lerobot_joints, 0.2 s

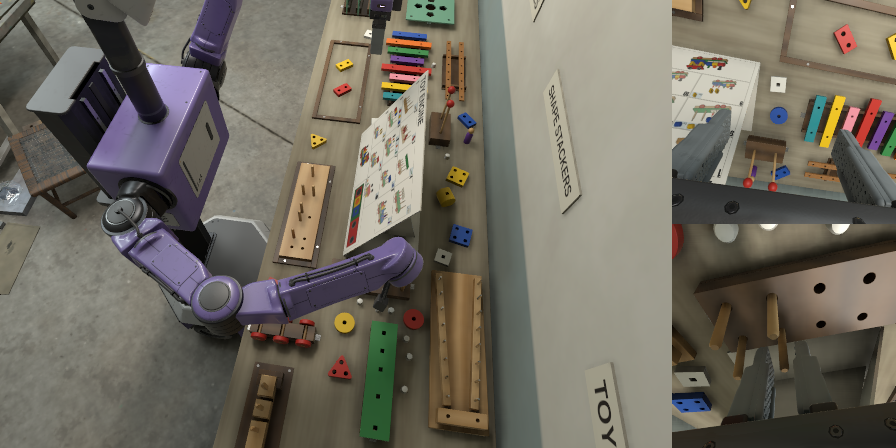R joints 97 38 87 65 -35 -101 -31, 628 -197 61, 1 37 -93, -100 2 0, 22. L joints 159 14 6 64 24 -117 39, 530 320 303, 0 0 -100, 0 100 0, 94. Torso joints 585. Base. Camera 551 -605 950, -6 49 -87, 99 14 1
{"right_j1.pos": 97.1, "right_j2.pos": 37.6, "right_j3.pos": 87.2, "right_j4.pos": 64.5, "right_j5.pos": -35.1, "right_j6.pos": -100.6, "right_j7.pos": -31.4, "right_grip.pos": 23, "left_j1.pos": 158.9, "left_j2.pos": 13.6, "left_j3.pos": 6.3, "left_j4.pos": 64.5, "left_j5.pos": 24.2, "left_j6.pos": -116.9, "left_j7.pos": 38.9, "left_grip.pos": 100, "t1.pos": 585.2, "forward.pos": 0.0, "left.pos": 0.0, "turn_left.pos": 0.0}

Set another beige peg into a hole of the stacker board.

{"right_j1.pos": 97.1, "right_j2.pos": 37.5, "right_j3.pos": 87.2, "right_j4.pos": 64.5, "right_j5.pos": -35.1, "right_j6.pos": -100.6, "right_j7.pos": -31.4, "right_grip.pos": 0, "left_j1.pos": 158.9, "left_j2.pos": 13.6, "left_j3.pos": 6.3, "left_j4.pos": 64.5, "left_j5.pos": 24.2, "left_j6.pos": -116.9, "left_j7.pos": 38.9, "left_grip.pos": 100, "t1.pos": 585.2, "forward.pos": 0.0, "left.pos": 0.0, "turn_left.pos": 0.0}
